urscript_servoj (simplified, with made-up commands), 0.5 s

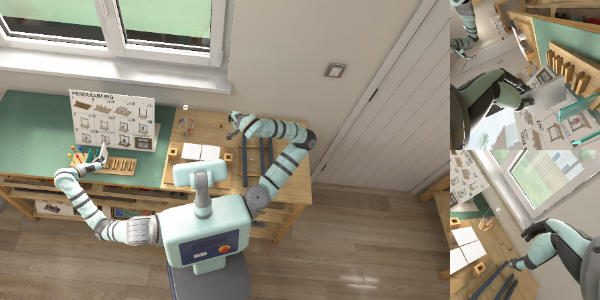R joints 123 84 -41 125 151 -137 123, 382 -200 431, 16 0 -99, 99 0 16, 50, tips 13 8 105, 20 70 105, 5 71 106. L joints 32 34 38 94 131 -118 -83, 542 387 138, 87 -28 -41, 27 96 -8, 2, tips 12 -31 104, 20 -44 106, 6 -46 105. Torso joints 165. Base. Camera -348 122 1486, 50 -20 -84, -27 -96 7
right: servoj([2.1399, 1.4615, -0.7212, 2.1745, 2.6331, -2.3926, 2.1409])
right: rq_move(96)
right: set_thumb([0.013, 0.008, 0.105])
right: set_index([0.020, 0.070, 0.105])
right: set_middle([0.005, 0.071, 0.106])
left: servoj([0.5515, 0.6014, 0.6695, 1.6404, 2.2899, -2.0535, -1.4516])
left: rq_move(250)
left: set_thumb([0.012, -0.031, 0.104])
left: set_index([0.020, -0.044, 0.106])
left: set_middle([0.006, -0.046, 0.105])
set_torso([0.165])
set_base([0.000, 0.000, 0.0000])

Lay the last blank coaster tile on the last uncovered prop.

right: servoj([2.1383, 1.4619, -0.7205, 2.1757, 2.6322, -2.3918, 2.1404])
right: rq_move(97)
right: set_thumb([0.013, 0.007, 0.105])
left: servoj([0.5706, 0.7667, 0.5688, 1.7477, 2.2343, -1.9124, -0.9538])
left: rq_move(255)
left: set_thumb([0.013, -0.041, 0.101])
left: set_index([0.019, -0.038, 0.103])
left: set_middle([0.005, -0.042, 0.103])
set_base([0.000, 0.000, 0.0002])
